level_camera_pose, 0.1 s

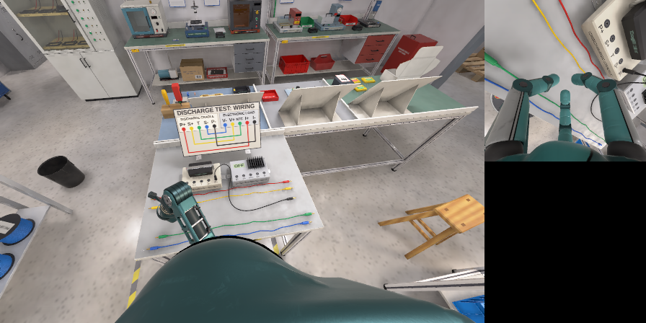R -243 690 283, 3 93 37, 86 -21 46, 24, tips 0 -20 153, 18 10 153, -18 10 153. Base. Camera 791, 0 79 61, 100 0 0
R439673321503593537586479546024t500500500i500500500m500500500 B500500500

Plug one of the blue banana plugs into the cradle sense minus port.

R436675315495597524589493545024i501500500
